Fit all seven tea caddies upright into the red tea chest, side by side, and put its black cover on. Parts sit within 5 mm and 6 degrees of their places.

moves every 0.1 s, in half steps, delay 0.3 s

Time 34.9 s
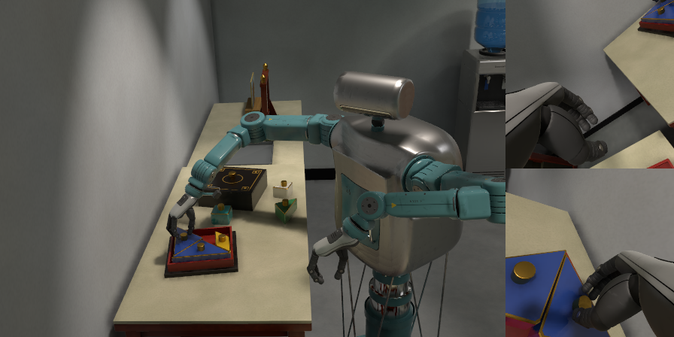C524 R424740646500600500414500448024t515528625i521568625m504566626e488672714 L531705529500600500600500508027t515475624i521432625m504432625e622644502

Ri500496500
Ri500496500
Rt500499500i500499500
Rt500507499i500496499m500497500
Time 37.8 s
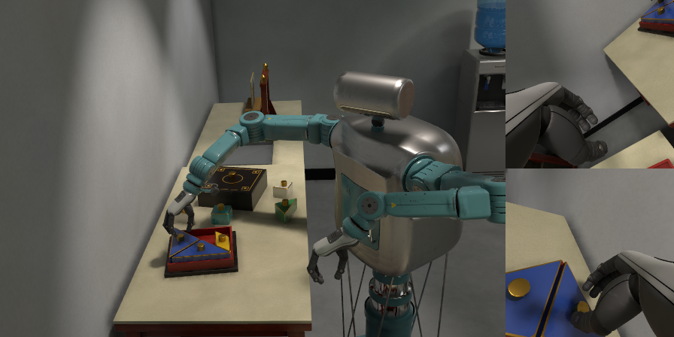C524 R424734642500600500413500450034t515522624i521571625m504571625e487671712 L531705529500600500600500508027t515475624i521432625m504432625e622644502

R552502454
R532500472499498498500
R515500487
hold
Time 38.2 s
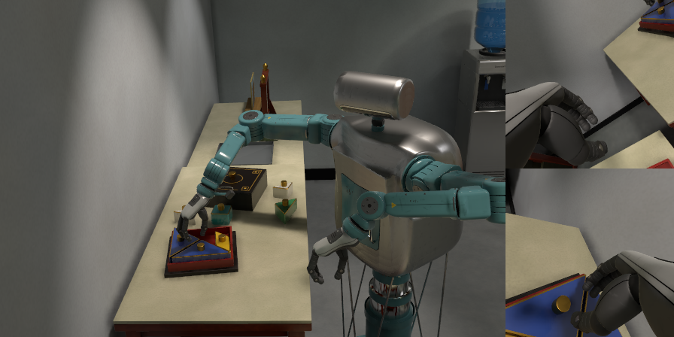C524 R437733631500600500415499448034t515522624i521571625m504571625e486669710 L531705529500600500600500508027t515475624i521432625m504432625e622644502

hold
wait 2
R498514501
R498526501t500502501i500499501m500497500
R498534501t500505501i500497501m500495500
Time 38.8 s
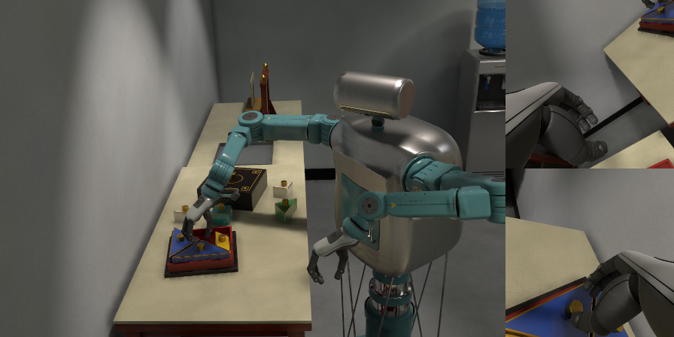C524 R440733629500600499415500447034t515522624i521571625m504571625e486669709 L531705529500600500600500508027t515475624i521432625m504432625e622644502

R500534500502500501500t500505500i500496500m500495500
R500526500t500506500i500494500m500495500
R500516500500500500500t500506500i500494500m500495500
R500508500t500505500i500495500m500495500
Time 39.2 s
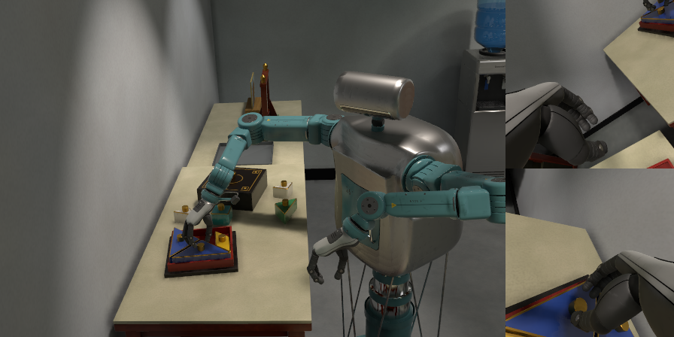C524 R440737629501600499415500447031t515524625i521570626m504569625e485671708 L531705529500600500600500508027t515475624i521432625m504432625e622644502

Rt500500499i500494500m500495500
Rt500499499i500494499m500500499
Rt500504499i500499499m500498499
Rt501513497i499496498m500497498
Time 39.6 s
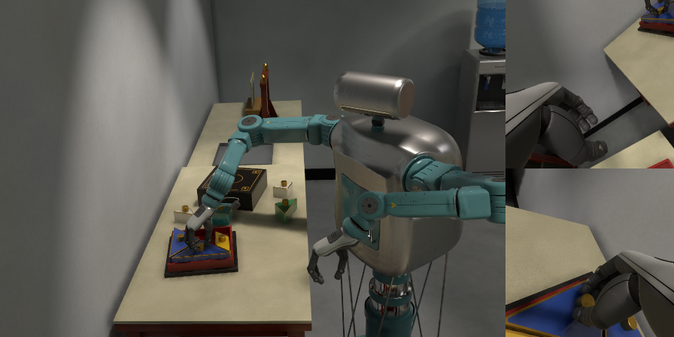C524 R440741629500600500415500447020t515529625i521563626m504563626e485673708 L531705529500600500600500508027t515475624i521432625m504432625e622644502

Rt501519496i499493498m500495499
Rm500494498
Rt501515496i500491497
Rt501516495i500490496m500493497
R498500501t501514496i500491497
R494498502
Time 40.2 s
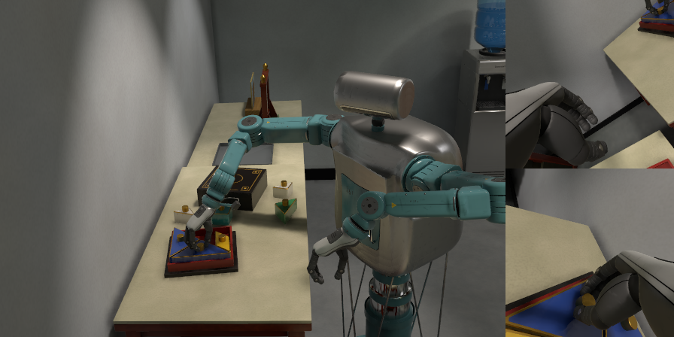C524 R440741629500600500415500447017t515531625i521561625m504563626e485673708 L531705529500600500600500508027t515475624i521432625m504432625e622644502

R492496502498500499500
hold
R498498501t500507498i499496499m501497499
R500500500t500501500i500501500m500499500
R500502500t500499500m500501500
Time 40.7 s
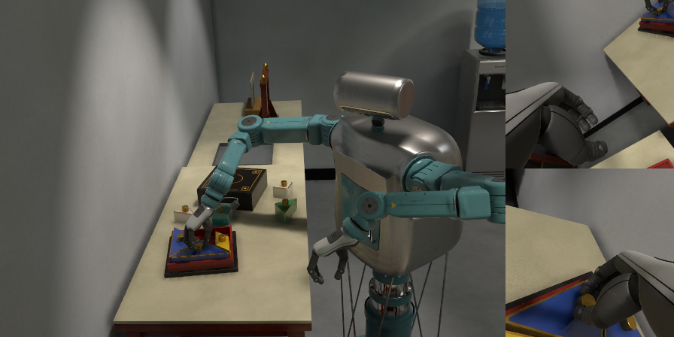C524 R439741629501600500415500447017t515531625i522561625m503563625e485673708 L531705529500600500600500508027t515475624i521432625m504432625e622644502

Rt500499500i500502500m500502500
Rt500498500i500502500m500502500
Rt500498500i500503500m500503500
Rt500496500i500505500m500504500
Rm500503500
Rt500498500
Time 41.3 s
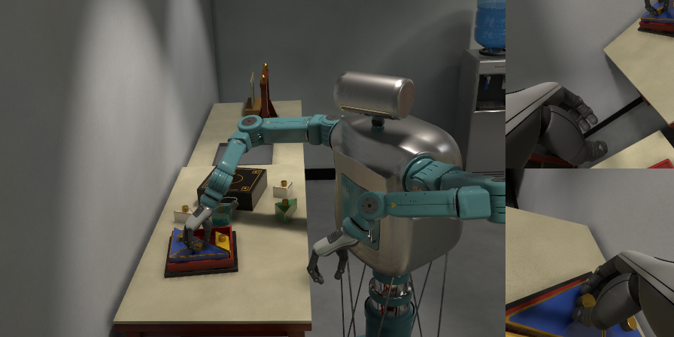C524 R439741629501600499415500447023t515527625i522564625m504566626e485673708 L531705529500600500600500508027t515475624i521432625m504432625e622644502

R500498500i499501500
R500486500501500502500t500497499i499503500m501503499
R501470502502500501500
R503466510i500503500m500502500
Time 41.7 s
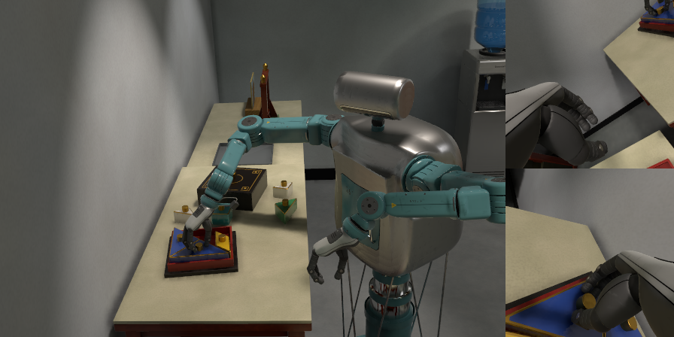C524 R439741629501600499415500447029t515525625i522568625m504569626e485673708 L531705529500600500600500508027t515475624i521432625m504432625e622644502

R504470524500502500500t500499500
R508484550500506500500
R513496575500510500500
R517504599500514500500
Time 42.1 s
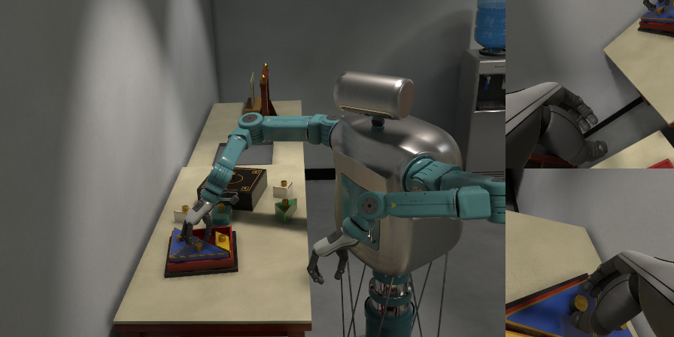C524 R439735631500600500415500448035t515522624i521571625m504572625e486671711 L531705529500600500600500508027t515475624i521432625m504432625e622644502

R520506611500516500500
R522506616500516500500
R521506619500516500500
R521506619499516498500
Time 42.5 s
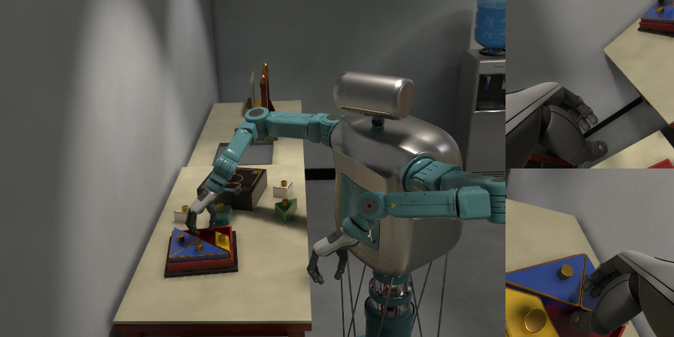C524 R442735648500600500411500455035t515522624i521572625m504572625e492670722 L531705529500600500600500508027t515475624i521432625m504432625e622644502

R521506619501516498500
R521504619502516499500
R522504616500516500500
R519504607500516500500
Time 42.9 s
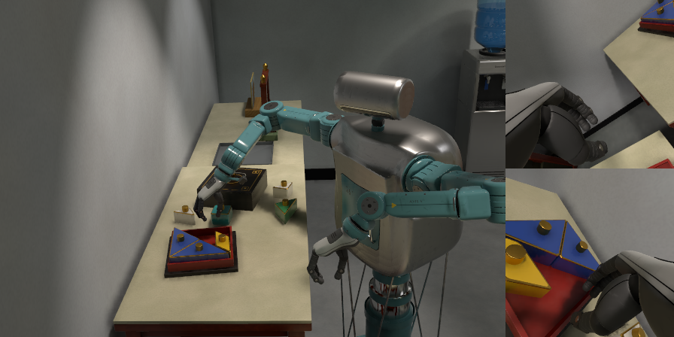C524 R446736673500600499406500465035t515522624i521572625m504572625e507670739 L531705529500600500600500508027t515475624i521432625m504432625e622644502

R516504593500514500500
R512504567e545502521
R507502542501506498500e526504511
R503500520e510502506
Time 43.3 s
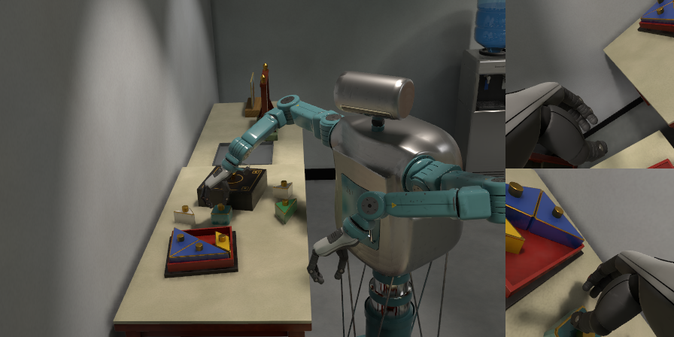C524 R450737698499600500403499478035t515522624i521572625m504572625e526669751 L531705529500600500600500508027t515475624i521432625m504432625e622644502

Re502498501
hold
hold
hold
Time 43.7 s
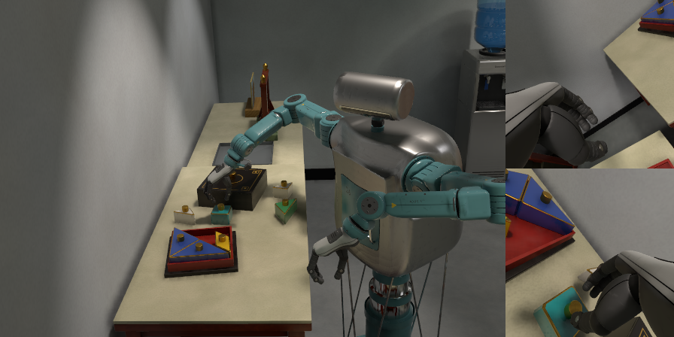C524 R452737704500600500402500480035t515522624i521572625m504572625e530669753 L531705529500600500600500508027t515475624i521432625m504432625e622644502

R499512498
R501526498499500502500t500503500i500497500m500497500
R501532498t500505500i500495500m500495500
R500532500i500495500m500495500
R500524500t500504500i500495500m500494500
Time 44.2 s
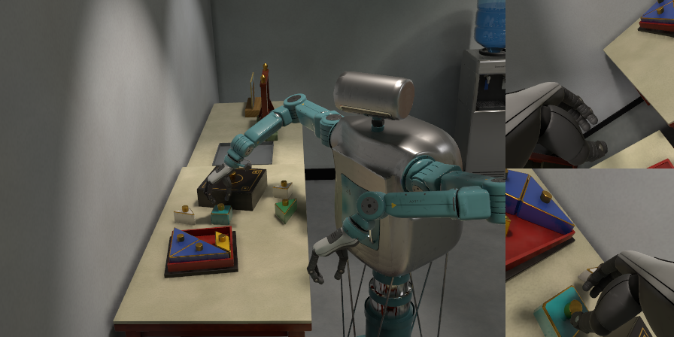C524 R451739704500600500402500480035t515522624i521572625m504571625e529669753 L531705529500600500600500508027t515475624i521432625m504432625e622644502

R500516500t500504500i500495500m500494500
Rt500504500i500495500m500494500
R500502500t500499500i500495500m500494500
Ri500495500m500500499
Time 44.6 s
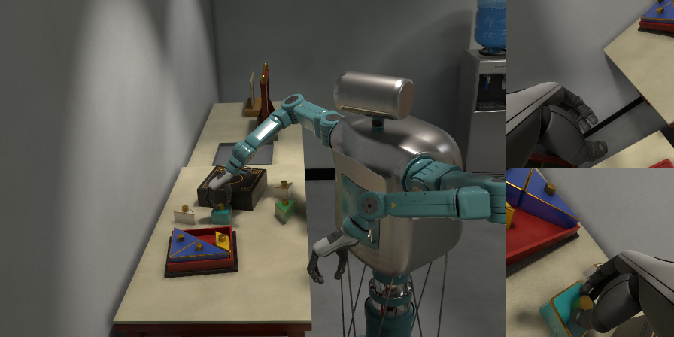C524 R452744704500600499402499480025t515526624i521566625m504566626e528669752 L531705529500600500600500508027t515475624i521432625m504432625e622644502

Rt500501500i500498500m500498499
Rt500510498i500497499m501497499
Rt501516496i500494497m501494498
Rt501516496i499493497
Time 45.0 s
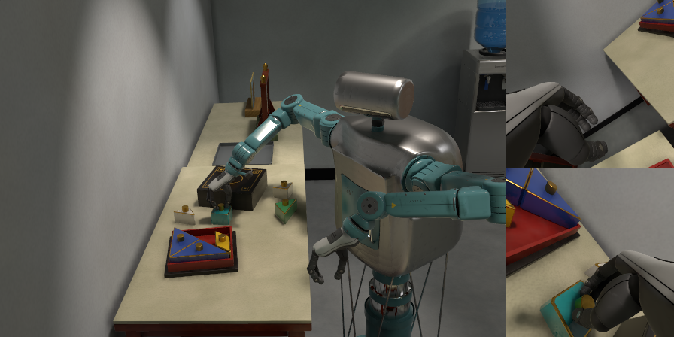C524 R452745704499600499402499480020t515526625i521560626m504562626e528669752 L531705529500600500600500508027t515475624i521432625m504432625e622644502

Ri499492497m500493498
hold
R499492498
R498476492500502500500
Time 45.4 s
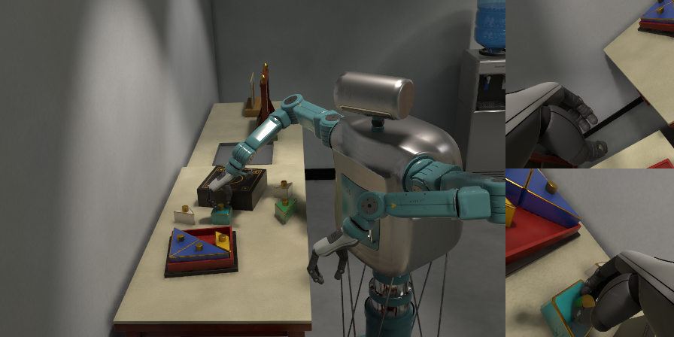C524 R452745704499600499402499480017t516529624i521560625m504561626e528669752 L531705529500600500600500508027t515475624i521432625m504432625e622644502

R491450475500508500500
R482424451500516500500
R473416425500526500500t501516496m501493497
R466432401499534498500t501518495i500491497
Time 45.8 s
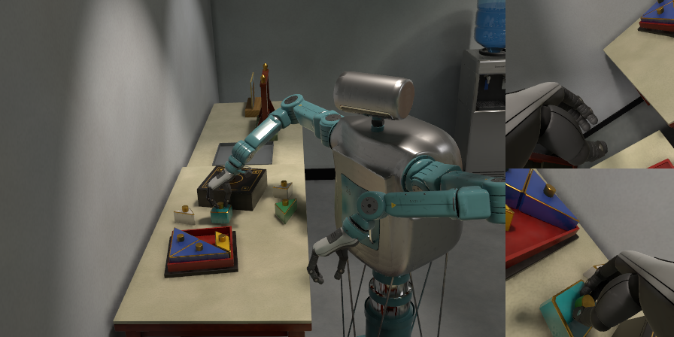C524 R451740702500600500402500483017t516529624i521560625m504561626e527669752 L531705529500600500600500508027t515475624i521432625m504432625e622644502

R461458388500538500500t501519494i500489496m501492496e384492424
R460480385502540499500t501520493m500491496
R461492390502538501500i499489496
R466500399500536500500
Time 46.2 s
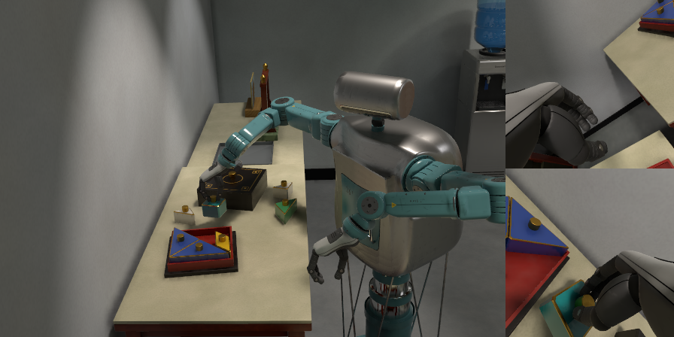C524 R444727682500600499400500505016t516529624i522560625m504561626e510668742 L531705529500600500600500508027t515475624i521432625m504432625e622644502

R473500418500528500500
R483498445500518500500
R490498472501510502500
R497500488
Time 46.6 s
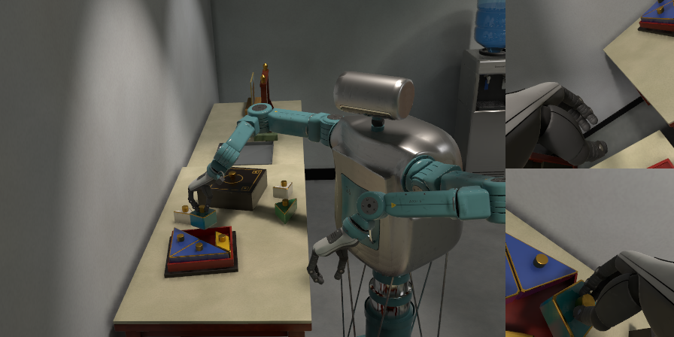C524 R437726662500600500405500530016t516530624i522559625m503561626e491667721 L531705529500600500600500508027t515475624i521432625m504432625e622644502

R499500498
hold
hold
R498502501502498501500
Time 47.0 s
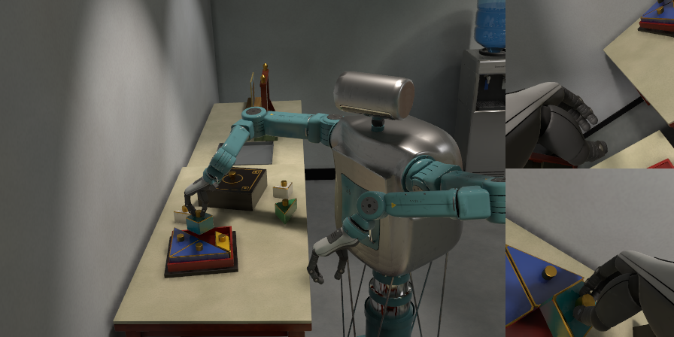C524 R436726658500600500406500535016t516530624i522559625m503561626e489668716 L531705529500600500600500508027t515475624i521432625m504432625e622644502

R498508501505496503500
R498512501
R500518500502496501500
R500530500
R500542500
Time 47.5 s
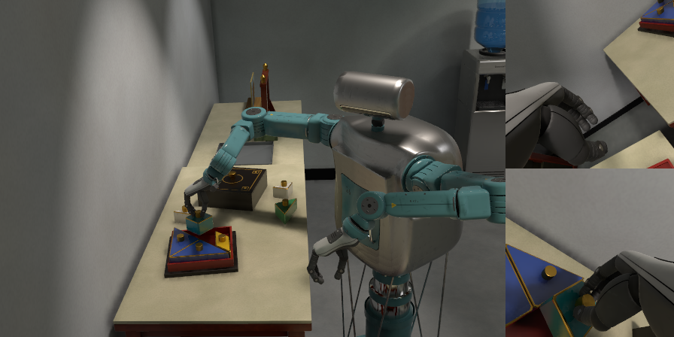C524 R436727658498600502406498533016t516530624i522559625m503561626e488668716 L531705529500600500600500508027t515475624i521432625m504432625e622644502

R500548500
R500548500
R500536500
R500522500t500514496i499492497m501492497
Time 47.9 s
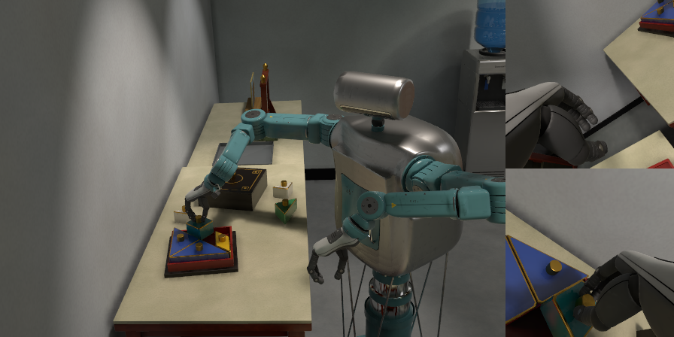C524 R435734658498600503405497532016t516530624i522559625m503561626e488671715 L531705529500600500600500508027t515475624i521432625m504432625e622644502

R500512500t500505499i500497499m500497499
R500506500t500499500i500501500m500501500
R499502498t500499500
Rt500499500i500502500m500502500
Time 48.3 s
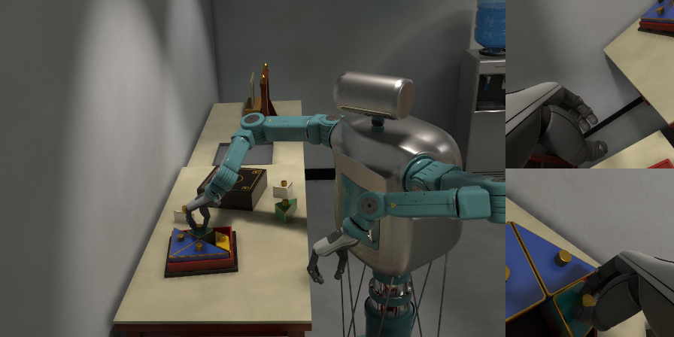C524 R436741658498600503405497532016t516530624i522559625m503561626e488673714 L531705529500600500600500508027t515475624i521432625m504432625e622644502

R500502500t500498500i500502500m500502500
Rt500496500i500506500m500506499
Rt500496500i500506500m501506499
Rt500498500i499505500m501504499
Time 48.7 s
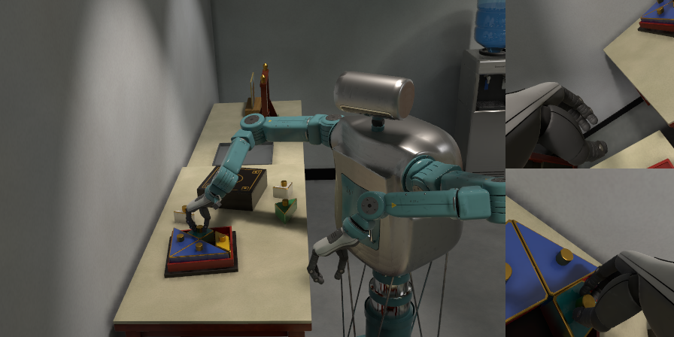C524 R435741658498600503405497532020t516527624i522561625m503564626e488674714 L531705529500600500600500508027t515475624i521432625m504432625e622644502

Rt500501500m501501500
R500490500498500499500t500498500i499504500m500502500
R501474502495500497500e502480508
R499464504493502498500m500502500e506480513
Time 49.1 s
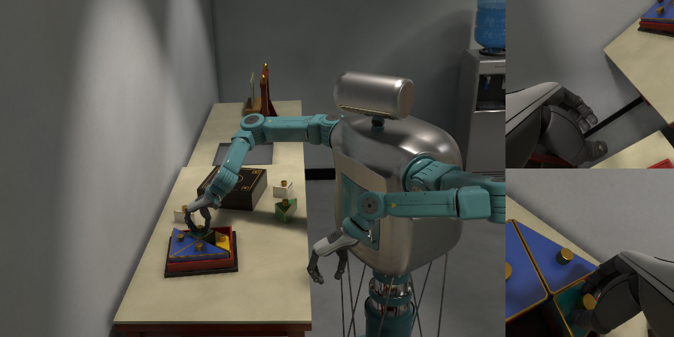C524 R436742658498600503405497532030t515524624i522568625m504569625e488674714 L531705529500600500600500508027t515475624i521432625m504432625e622644502

R498468507495504497500e505488511
R490480524499514498500e505492509
R480490547500528500500
R471498575500544500500
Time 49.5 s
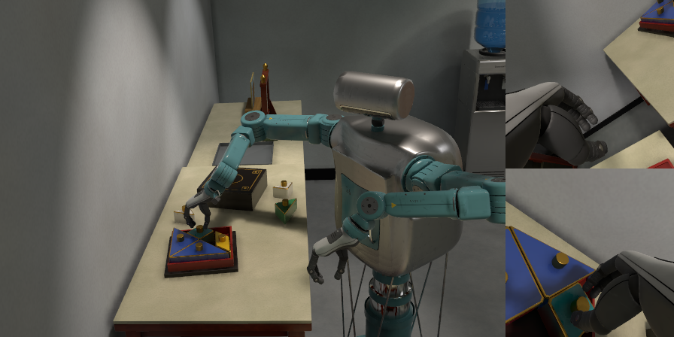C524 R435736658499600499405500533034t515522624i521571625m504571625e489671716 L531705529500600500600500508027t515475624i521432625m504432625e622643502

R463504598500558500500
R456506612500566500500
R454508617500568500500
R454510612502566499500
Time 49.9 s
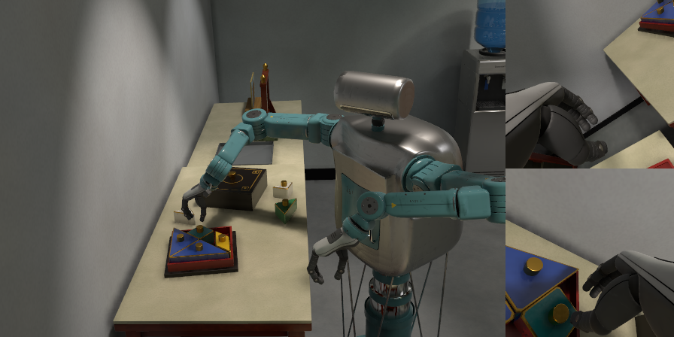C524 R431735670500600499416500554034t515522624i521571625m504571625e490671718 L531705529500600500600500508027t515475624i521432625m504432625e622643502

R458510603502562499500
R467506582500550500500
R480504555501534502500
R490502532502518501500
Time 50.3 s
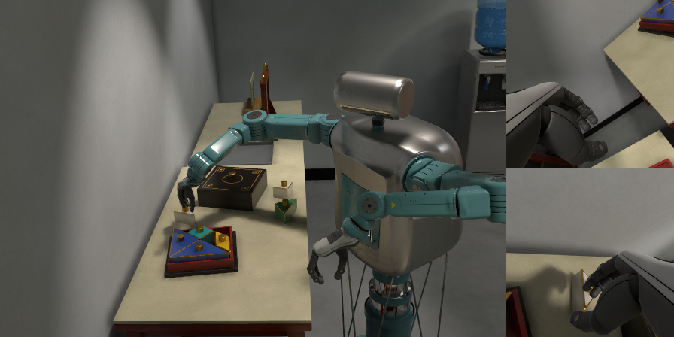C524 R421736694500600499451501587034t515522624i521571625m504571625e489672716 L531705529500600500600500508027t515475624i521432625m504432625e622643502

R495502512
hold
hold
hold
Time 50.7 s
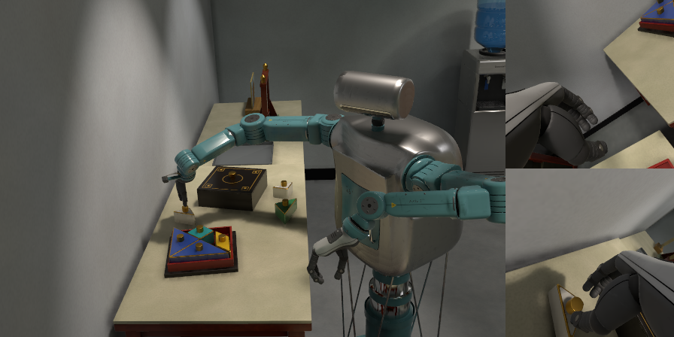C524 R417737705500600499472501596034t515522624i521571625m504571625e488673713 L531705529500600500600500508027t515475624i521432625m504432625e622643502

R500512500
R499524502t500503500i500498500m500497500
R499532502t500505500i500496500m500495500
R500532500t500505500m500495500
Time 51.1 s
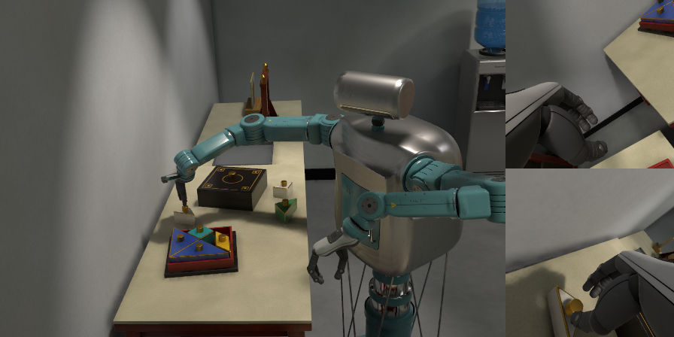C524 R417737705500600500472500596034t515522624i521571625m504571625e488673713 L531705529500600500600500508027t515475624i521432625m504432625e622643502

R499526498t500505500i500496500m500495500
R500516500t500504500i500496500m500495500
R500506500t500504500i500496500m500495500
Rt500499500i500496500m500499500
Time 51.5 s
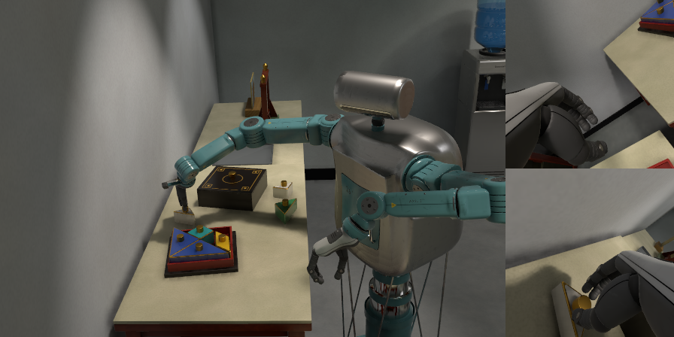C524 R416744705500600500472500596024t515527624i521567625m504566625e487677712 L531705529500600500600500508027t515475624i521432625m504432625e622643502

Ri500496500
Ri500496500
Rt500505499i500499500m500497499
Rt500512497i500496498m500495498
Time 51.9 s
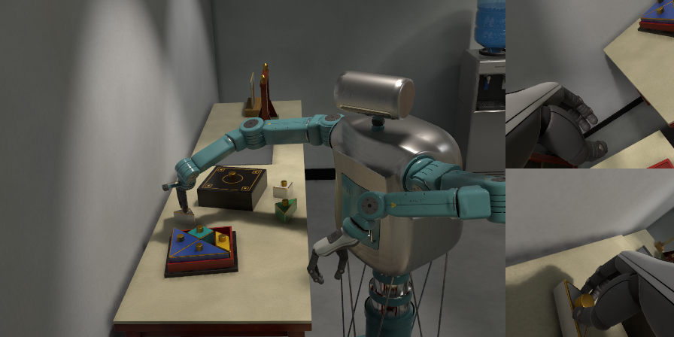C524 R416745705500600500472500596021t516527625i521562625m504564626e487677711 L531705529500600500600500508027t515475624i521432625m504432625e622643502

Rt500511498
Rt500511497i500495498
Rt501512496i500494498m500495498
R501490498500498500500t501513496i500493498
R503474495500496500500m501494498
R508444483500484500500i499493498
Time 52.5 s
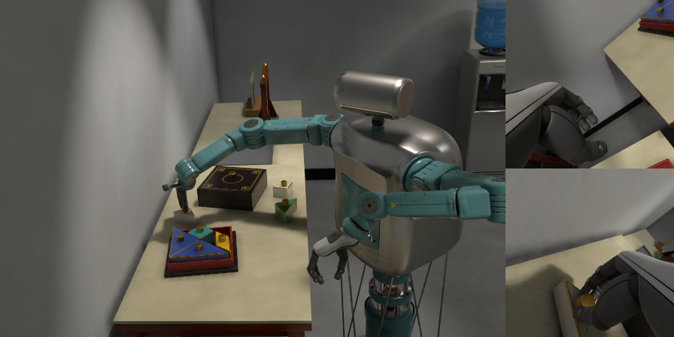C524 R416745705500600500472500596018t516530624i521562625m504563625e487677712 L531705529500600500600500508027t515475624i521432625m504432625e622643502

R516414467500468500500
R525404449500450500500t501514496i499492497m500493497
R532414435500434500500t501516495i499491497m500492497
R535440426500426500500t501518495i499489497
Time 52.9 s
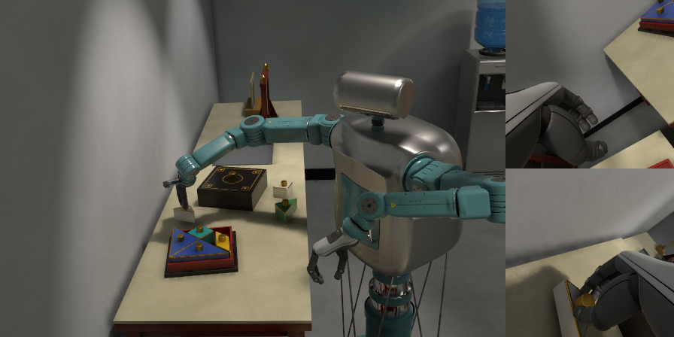C524 R417740703500600500467500594017t516531624i522562625m504563626e488674714 L531705529500600500600500508027t515475624i521432625m504432625e622643502

R539470423499422498500i499490497e525484537
R538492421499422498500m501492497e520490528
R538500421499422498500
R538500421500422500500
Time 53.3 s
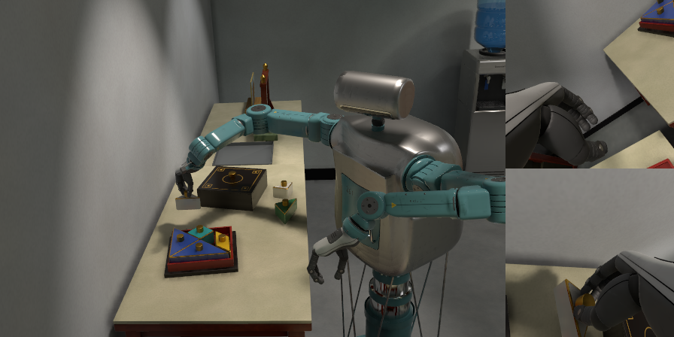C524 R425722688499600500425499566016t516531624i521561625m504563625e495666726 L531705529500600500600500508027t515475624i521432625m504432625e622644502

R539502423500422500500
R536500421498422499500
R536500421498422499500
R537500423499424498500
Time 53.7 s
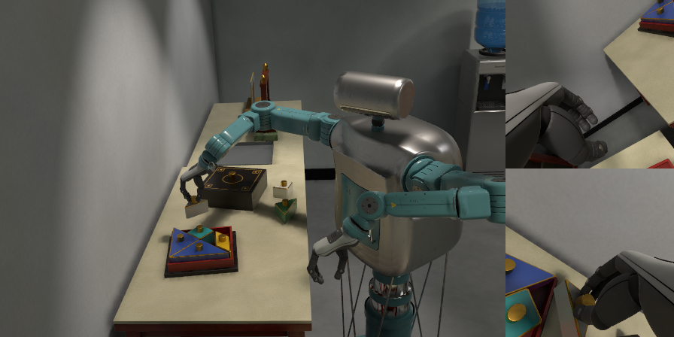C524 R432721674499600501402499521016t516531624i521561625m504563626e497666729 L531705529500600500600500508027t515475624i521432625m504432625e622644502

R535500426500426500500
R530502436498436501500e490494488
R522508450498452499500
R514514469499470498500
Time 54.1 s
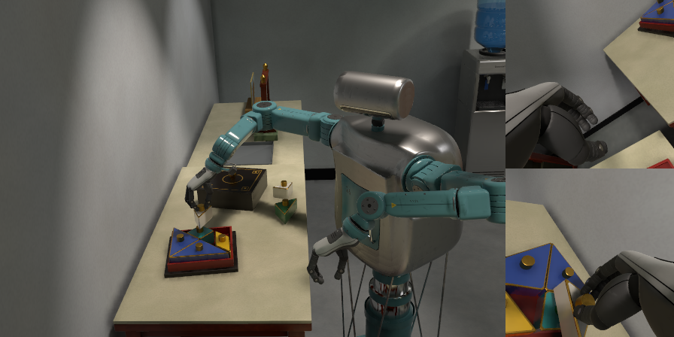C524 R440721658500600501406500465016t516531624i521561625m504563626e498667730 L531705529500600500600500508027t515475624i521432625m504432625e622644502

R508524485500486500500
R501522498500496500500
R500512500
hold
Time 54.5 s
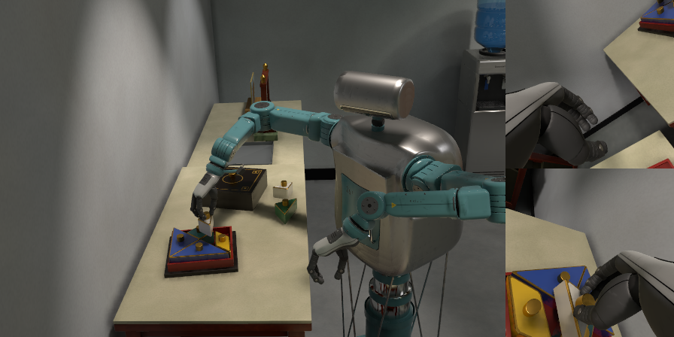C524 R445723647500600500425500434016t516531624i521561625m504563626e496666728 L531705529500600500600500508027t515475624i521432625m504432625e622643502

R500500500
hold
hold
R501506502500496500500
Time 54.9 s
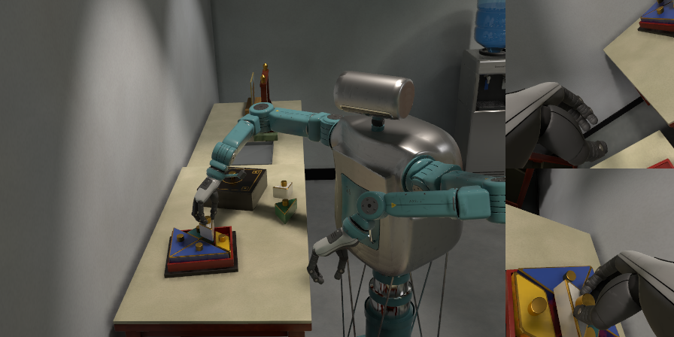C524 R446726646500600500426500432016t516531624i521561625m504563626e496667727 L531705529500600500600500508027t515475624i521432625m504432625e622644502

R502516501498494501500
R502532499
R502542499500498500500
R502548499
R500548500
R500540500
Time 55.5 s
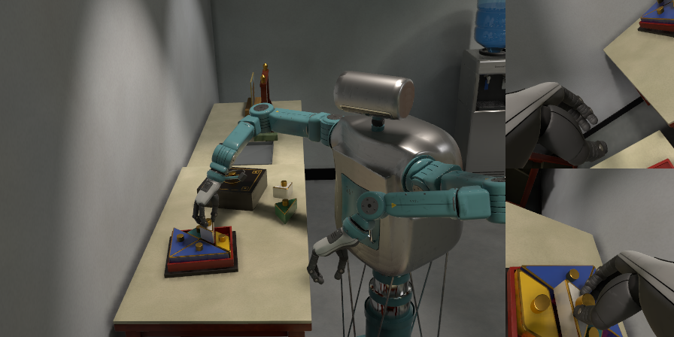C524 R446729646500600499428499431016t516531624i521561625m504563626e496669728 L531705529500600500600500508027t515475624i521432625m504432625e622644502

R500528500t500513496i500492497m500493497
R500516500t500505499i500497499m500498499
R500510500t500499500i500501500m500501500
Rt500499500i500502500
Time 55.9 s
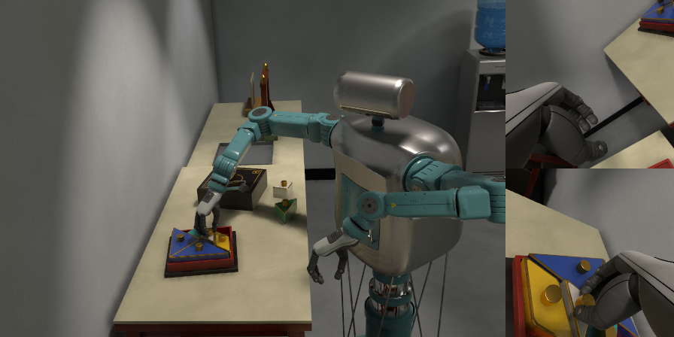C524 R446739646500600499428500430016t516531624i521561625m504563626e495672726 L531705529500600500600500508027t515475624i521432625m504432625e622644502

Rt500498500i500502500m500502500
Rt500498500i500502500m500503500
Rt500496500i499504500m500504500
hold
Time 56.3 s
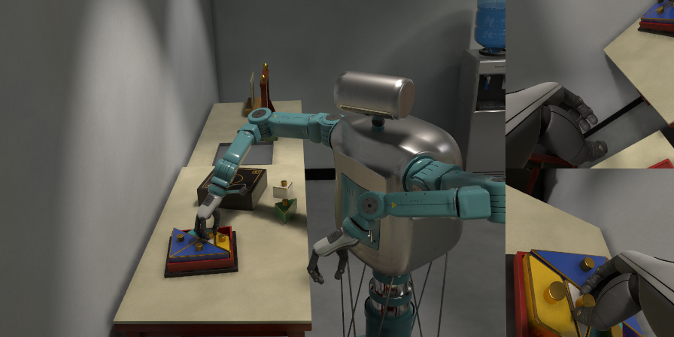C524 R446741646500600499429499430021t516529624i521563625m504565626e495673726 L531705529500600500600500508027t515475624i521432625m504432625e622644502

Rt500498500
hold
R500492500
R500476500i501501501
R500464500
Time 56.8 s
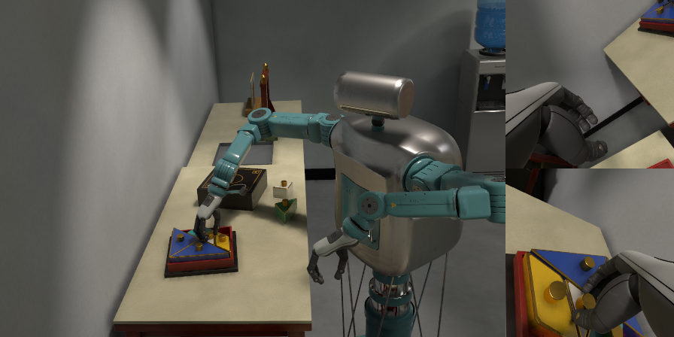C524 R446741646500600499428500430028t516525624i520567625m504569626e495673726 L531705529500600500600500508027t515475624i521432625m504432625e622644502

R502460499
R500470500
R500484500
hold
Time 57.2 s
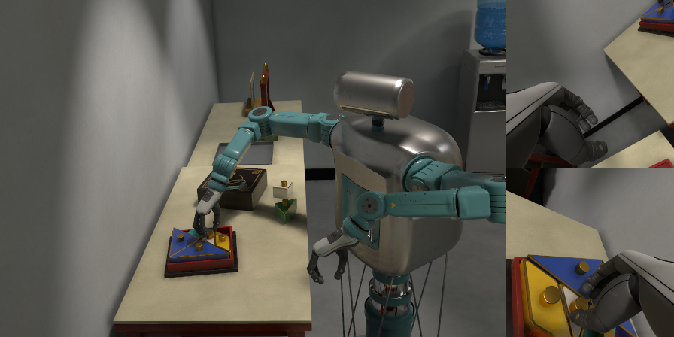C524 R446735646500600499428499430029t516525624i521568626m504569626e496671727 L531705529500600500600500508027t515475624i521432625m504432625e622644502

R500500500
hold
B500500499
B500500491
B500500475
B500500458
